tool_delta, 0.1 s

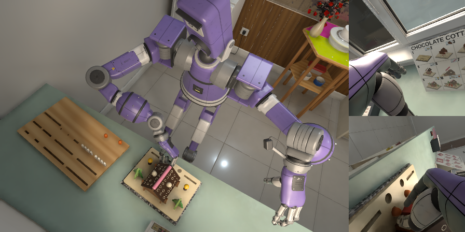R 104 1005 407, -20 83 -51, 93 0 -36, 10, tips 15 29 125, 15 65 126, 7 44 73, -10 40 66. L 385 661 177, 0 100 0, -3 0 100, 96, tips 15 12 123, 21 -106 124, 4 -106 125, -13 -107 122. Base. Camera 1057, 12 82 56, 99 -14 0

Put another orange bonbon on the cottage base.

R490498484500500500499t500500500i499500500m500500500r500500500
